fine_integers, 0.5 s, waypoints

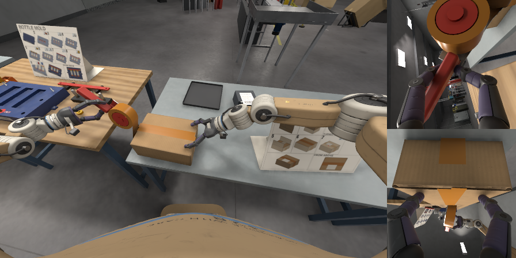R 432 16 118, 16 74 -66, -98 21 0, 104, tips 0 -61 146, 0 60 147. L 518 395 202, 62 -77 -12, 5 19 -98, 17, tips 0 11 142, 0 -22 149. Base. Head 0 52. Camera 96 3 590, 61 0 -79, 0 -100 0
43171,1601,11757,-15027,18581,6866,10397,0,-6053,14592,0,6004,14659,51811,39522,20156,-5223,19472,-16344,1657,0,1130,14185,0,-2187,14934,0,0,0,-13,9079

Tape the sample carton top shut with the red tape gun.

43106,1468,10783,-15069,18717,6714,10892,0,-6430,14588,0,6090,14660,52035,39207,21023,-4477,20176,-14956,134,0,-864,13389,0,2723,11432,-7,5,-1,-41,9091
